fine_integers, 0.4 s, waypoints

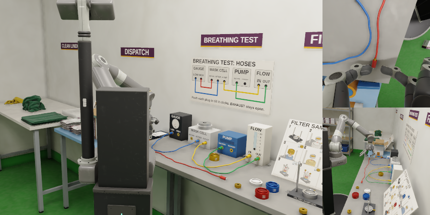R 536 -10 53, 2 4 -100, -80 60 1, 20, tips 0 -23 158, 30 123 158, 0 21 160, -30 125 157. Base. Camera -1254 -210 616, 98 5 -19, 6 -100 1
53560,-973,5335,-13824,27769,455,2036,0,-2283,15800,3034,12340,15822,0,2083,16006,-3034,12462,15706,0,0,0

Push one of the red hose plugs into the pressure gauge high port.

53253,-1346,1745,-13947,27731,470,2043,0,-2273,15805,3034,12510,15716,0,2086,16064,-3034,12489,15722,20,0,4
